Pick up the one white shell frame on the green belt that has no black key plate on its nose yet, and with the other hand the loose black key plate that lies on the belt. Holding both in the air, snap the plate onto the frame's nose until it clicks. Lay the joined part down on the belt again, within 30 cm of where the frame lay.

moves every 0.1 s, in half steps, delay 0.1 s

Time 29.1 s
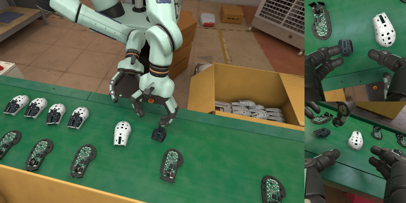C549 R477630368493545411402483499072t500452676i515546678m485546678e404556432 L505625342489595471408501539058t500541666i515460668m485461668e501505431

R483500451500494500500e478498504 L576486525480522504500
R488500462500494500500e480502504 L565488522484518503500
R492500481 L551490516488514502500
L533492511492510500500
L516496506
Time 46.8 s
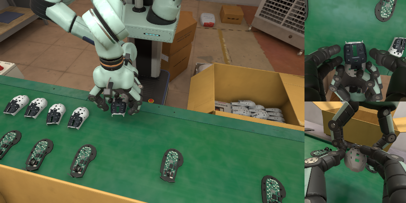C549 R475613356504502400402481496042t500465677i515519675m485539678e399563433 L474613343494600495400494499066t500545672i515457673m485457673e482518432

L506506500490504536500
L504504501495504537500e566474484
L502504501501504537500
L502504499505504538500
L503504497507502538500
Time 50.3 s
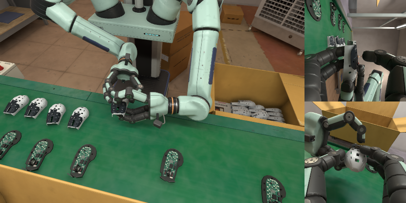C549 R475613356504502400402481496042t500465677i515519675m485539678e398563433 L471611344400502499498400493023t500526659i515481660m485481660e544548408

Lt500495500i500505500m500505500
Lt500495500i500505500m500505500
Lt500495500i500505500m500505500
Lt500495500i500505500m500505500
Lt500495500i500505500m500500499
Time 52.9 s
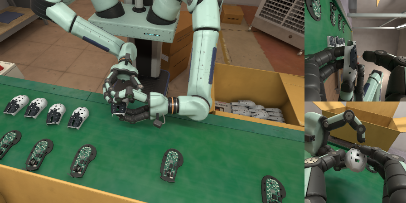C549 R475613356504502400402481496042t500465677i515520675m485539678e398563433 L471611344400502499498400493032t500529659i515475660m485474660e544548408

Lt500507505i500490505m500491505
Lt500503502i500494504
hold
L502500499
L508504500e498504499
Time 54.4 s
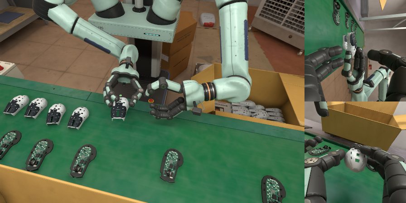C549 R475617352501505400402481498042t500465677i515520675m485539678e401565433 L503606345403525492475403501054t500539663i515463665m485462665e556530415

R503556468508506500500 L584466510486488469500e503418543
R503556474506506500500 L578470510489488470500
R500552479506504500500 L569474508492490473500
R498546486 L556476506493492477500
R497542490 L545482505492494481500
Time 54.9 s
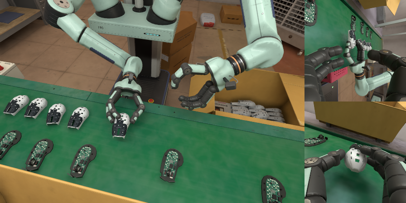C549 R476631344496511401402481502042t500465677i515520675m485539678e408572432 L525599347415549478449414507054t500539663i515463665m485462665e558509427

R498534494 L535486504494496487500
R501528496 L526490503497498490500
R499522498 L515494502
R499514498
hold
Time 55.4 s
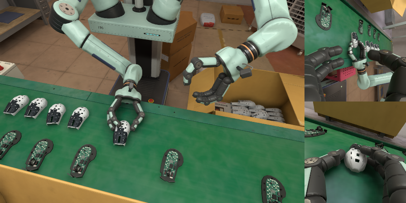C549 R476640342496512401402481502042t500465677i515520675m485539678e411578432 L534595348422557473439421508054t500539663i515463665m485462665e559503432

R500502500
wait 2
Rt500510497m500483496
Rt500503499m500494499
Rt500499500m500501500
Ri500501500
Rt500499500i500502500
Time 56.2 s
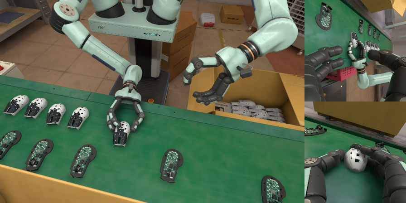C549 R475641342496512401402482502044t500464677i515520675m485540679e411578432 L534595348422557473439421508054t500539663i515463665m485462665e559503432

Ri500502500m500499500
Rt500497500i500504500m500501500
Rt500493500i500512502m500505500
Rt500489499i500520502m500509499
Rt500486500i500520503m500510499
Rt500487500i500514502m500505500
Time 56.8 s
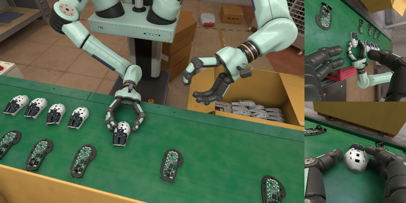C549 R475641342496512401402482502063t500457676i515535677m485548678e411578432 L534595348422557473439421508054t500539663i515463665m485462665e559503432

Rt500489500i500508501m500500499
R502500501m500497500
R502492506501500502500m500496500
R502480512t500496500m500497500
R499460519502500501500t500499500m500497500
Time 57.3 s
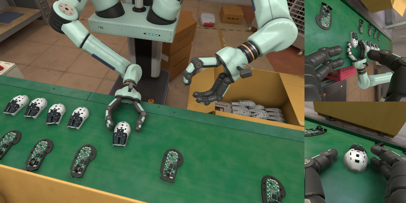C549 R475640343496512401402482502079t500446676i515546678m485550678e410577432 L534595348422557473439421508054t500539663i515463665m485462665e559503432

R496446528506500500500t500506500
R494438543515500500500t500507500
R491438555523500499500
R487442560529502500500
R487448560532502501500
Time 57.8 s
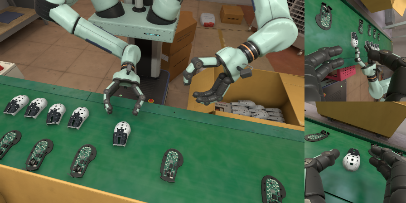C549 R474627352497523403402482499074t500451676i515546678m485547678e402565432 L534595348422557473439421508054t500539663i515463665m485462665e559503432

R489456553527502500500
R490464545523500499500
R493474533518500499500
R494482523515502500500
R497490511
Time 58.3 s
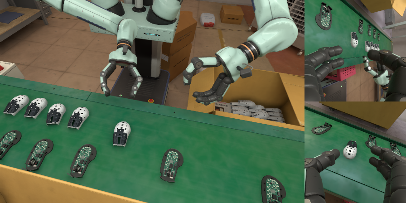C549 R472617366497544410402483495073t500451676i515546678m485547678e394548436 L534595348422557473439421508054t500539663i515463665m485462665e559503432

hold
R500500500
hold
hold
hold
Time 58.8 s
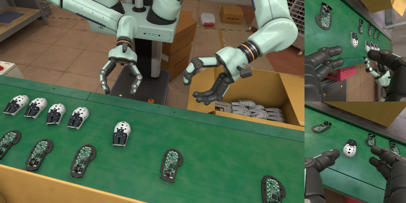C549 R471616367496547412402483495073t500451676i515546678m485547678e394545436 L534595348422557473439421508054t500539663i515463665m485462665e559503432

hold
hold
hold
hold
hold
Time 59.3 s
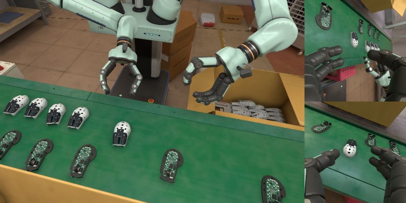C549 R471616367496547412402483495073t500451676i515546678m485547678e394545436 L534595348422557473439421508054t500539663i515463665m485462665e559503432

done
